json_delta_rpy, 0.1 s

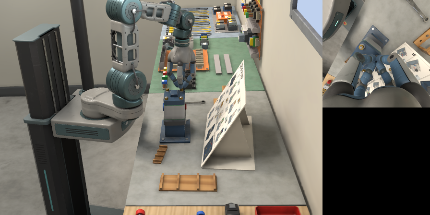R 360 160 1004, -4 -8 -100, 99 11 -5, 7, tips 0 -13 158, 12 0 158, 0 13 158, -13 0 157. Base. Camera 767 -1436 1713, -27 86 -44, 96 27 -5

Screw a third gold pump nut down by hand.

{"arm": {"rotation": {"roll": 0.5, "pitch": 1.0, "yaw": 12.8}}}
